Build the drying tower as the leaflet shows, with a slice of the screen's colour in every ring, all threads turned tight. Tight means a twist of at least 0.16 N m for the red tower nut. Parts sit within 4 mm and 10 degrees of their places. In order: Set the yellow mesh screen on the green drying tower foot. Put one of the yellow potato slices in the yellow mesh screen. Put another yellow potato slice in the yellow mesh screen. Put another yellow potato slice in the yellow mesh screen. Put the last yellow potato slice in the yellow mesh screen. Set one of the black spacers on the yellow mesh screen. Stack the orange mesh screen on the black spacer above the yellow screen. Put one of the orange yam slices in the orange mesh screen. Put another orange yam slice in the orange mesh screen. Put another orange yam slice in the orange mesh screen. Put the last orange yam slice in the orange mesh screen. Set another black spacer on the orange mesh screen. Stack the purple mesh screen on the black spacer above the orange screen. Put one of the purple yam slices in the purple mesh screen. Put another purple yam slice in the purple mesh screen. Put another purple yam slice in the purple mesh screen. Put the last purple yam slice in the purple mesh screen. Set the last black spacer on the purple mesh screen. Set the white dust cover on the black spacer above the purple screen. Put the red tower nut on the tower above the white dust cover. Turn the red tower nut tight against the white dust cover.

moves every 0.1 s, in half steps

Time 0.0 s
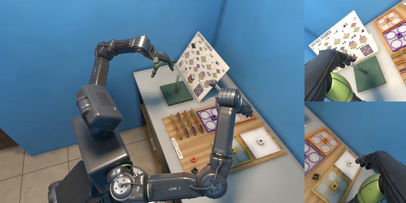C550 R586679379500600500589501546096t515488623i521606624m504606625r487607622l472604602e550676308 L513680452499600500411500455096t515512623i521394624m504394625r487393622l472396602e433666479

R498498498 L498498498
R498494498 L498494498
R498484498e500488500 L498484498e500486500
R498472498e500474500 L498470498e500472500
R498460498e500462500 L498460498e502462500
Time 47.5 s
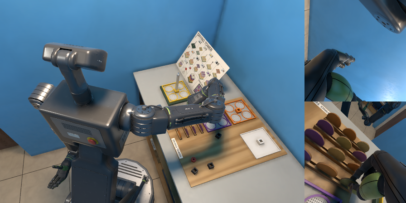C550 R560749441497600509405500469000t515537624i516555626m507543574r490540566l478539559e564674383 L356786351466425444508438578096t515512623i521394624m504394625r487393622l472396602e369734405

R496488500t501509498i501495498m500500499r500500499
R498476500t501513496i501492496m500500497r500500497l501500498
R498464498t501515495i502490495
R498454498t501512496i502489495m500500497r500500497l501501497
R498452500m500500497r500500497
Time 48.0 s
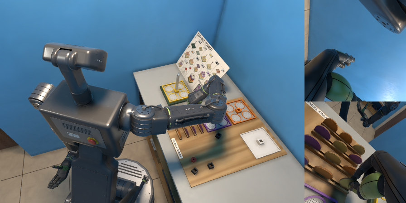C550 R560743441497600509405500470000t514541624i516555625m507543571r490540563l479539557e565671381 L356786351466425444508438578096t515512623i521394624m504394625r487393622l472396602e369734405

R498468500m500500497r500500497l501500498
Ri502489496m500500497r500500497l500500498
hold
Rm500500497r500501497l500500498
R494496501500500498500
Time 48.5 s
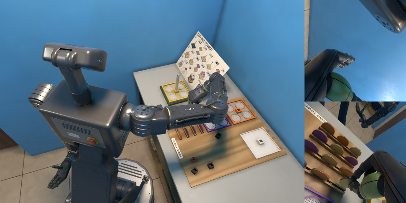C550 R560739441497600509405500470000t514541624i517555625m507543567r490540559l479540554e566670380 L356786351466425444508438578096t515512623i521394624m504394625r487393622l472396602e369734405

R483486513501502494500t502510497i502488496m500500497l500501498e502486504
R468478525501502488500m500501498r499501498
R450480540504502478500
R439490551507502468500
R437496555507502464500t502511496m500501499r500502499l500501499
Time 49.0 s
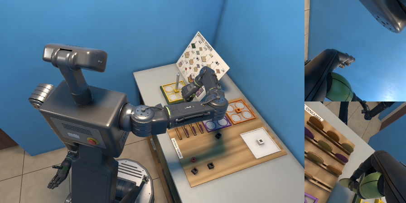C550 R551736449513599511406516471000t515541624i517554626m507544564r490541556l478541552e565667383 L356786351466425444508438578096t515512623i521394624m504394625r487393622l472396602e368734405

R437500553507502463500
R439502551507502463500e481484551
R441504549507502464500
R444506547507502464500
R446510545507502463500
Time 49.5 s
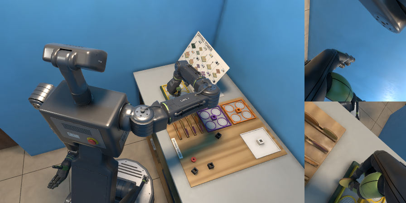C550 R537737464545588516416548475000t515541624i517555626m507545563r490543556l478542551e559664398 L356786351466425444508438578096t515512623i521394624m504394625r487393622l472396602e368734406

R450516546507500464500
R458520542509500469500
R475524530506500478500
R488524517503500488500
R497516506
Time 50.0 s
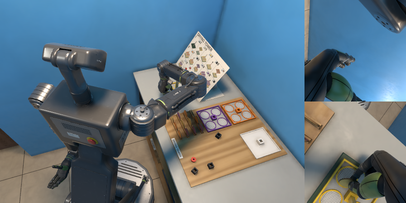C550 R529742473565574520430568478000t515541624i517555626m507545563r490543556l478542551e549666412 L356787351466425444508438578096t515512623i521394624m504394625r487393622l472396602e368734406

R500504500
hold
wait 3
R500498498
hold
hold
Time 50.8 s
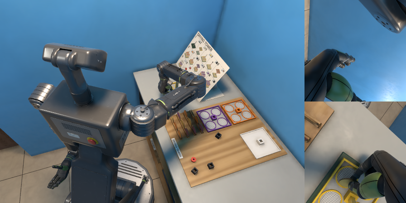C550 R529743474565573520430568478000t515541624i517555626m507545563r490543556l478542551e549667412 L356787351466425444508438578096t515512623i521394624m504394625r487393622l472396602e368734406

R506510499t503511496
R510522501
R508526501
R504520498
R502510498
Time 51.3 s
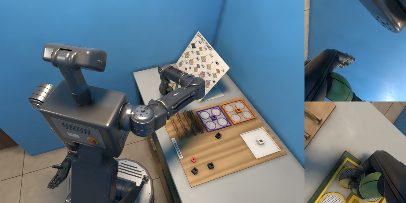C550 R531748474565573520430568478000t515541624i517555626m507545563r490543556l478542551e548669412 L356787351466425444508438578096t515512623i521394624m504394625r487393622l472396602e368734406

hold
hold
R496498498
R496500500
hold
R498498498i501489496
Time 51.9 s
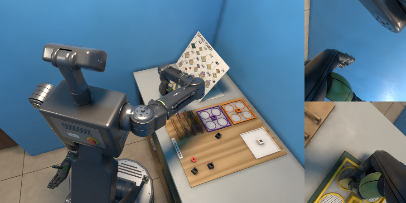C550 R530749475565573520430568478000t515541624i517555626m507545563r490543556l478542551e548670412 L356787351466425444508438578096t515512623i521394624m504394625r487393622l472396602e368734406

hold
hold
R500496498t502508498i501492497
Rt501503499i501497499
R500496500t500499500i500501500
